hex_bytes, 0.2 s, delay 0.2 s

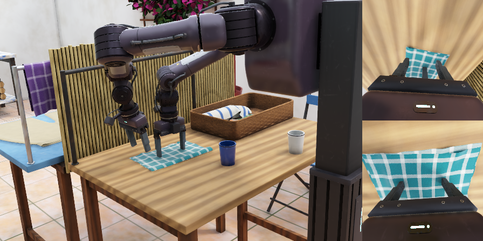R -68 565 1461, 0 100 0, 79 0 62, 100. L -170 500 1353, 18 97 16, -67 0 74, 70. Camera 583, -2 29 96, 100 5 0

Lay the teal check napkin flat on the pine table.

7FC80181E80080080016E8008008008008008005C6
